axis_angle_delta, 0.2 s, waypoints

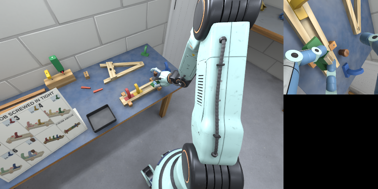R 468 -197 134, 72 10 -69, 47 -80 38, 49, tips 0 -17 146, 54 31 147, -14 10 146. Base. Camera 34 173 760, 49 -30 -82, -51 -86 0

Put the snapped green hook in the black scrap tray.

position: -0.2 5.3 0.5; rotation: 0.18 0.09 0.98 4.3; gripper: 3.4; thumb: 0.0 0.4 -0.2; index: 0.0 0.0 0.0; middle: 0.4 -0.5 -0.2
base: 0.0 0.0 0.0
